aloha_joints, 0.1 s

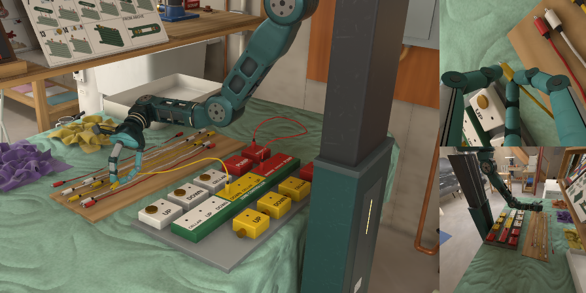R joints -7 24 63 76 -99 84, 452 237 884, -17 58 -80, 23 -77 -60, 13, tips 0 -24 152, 9 5 150, -9 5 150. Torso joints 740. Base. Camera -490 1075 1549, 53 -74 -42, -81 -59 2
[-0.115, 0.418, 1.092, 1.330, -1.722, 1.470, 0.09, 0.000, -0.024, 0.152, 0.009, 0.005, 0.150, -0.009, 0.005, 0.150, 0.740, 0.000, 0.000, 0.000]

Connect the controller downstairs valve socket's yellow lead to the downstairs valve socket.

[-0.116, 0.402, 1.125, 1.332, -1.724, 1.483, 0.00, 0.000, -0.024, 0.152, -0.003, -0.001, 0.142, 0.004, -0.001, 0.142, 0.740, -0.011, 0.000, 0.000]
